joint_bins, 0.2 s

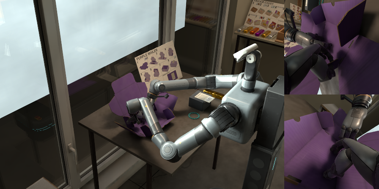R joints 64 22 -56 71 84 -61 -36, 614 82 18, 1 1 -100, 8 100 1, 74, tips 14 0 123, 28 91 125, 6 90 124, -17 92 121. L joints 31 42 -20 99 64 -76 -76, 641 212 46, 53 14 -84, 10 97 22, 0, tips 16 -33 107, 24 -52 110, 6 -46 63, -14 -43 56. Torso joints 577. Camera -401 1478 1263, 51 -68 -53, -80 -60 0

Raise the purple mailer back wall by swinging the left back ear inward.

128 132 128 137 127 127 134 190 128 127 128 128 128 128 128 128 128 128 128 128 128 128 128 129 128 128 128 0 128 128 128 128 128 128 128 128 128 128 128 128 128
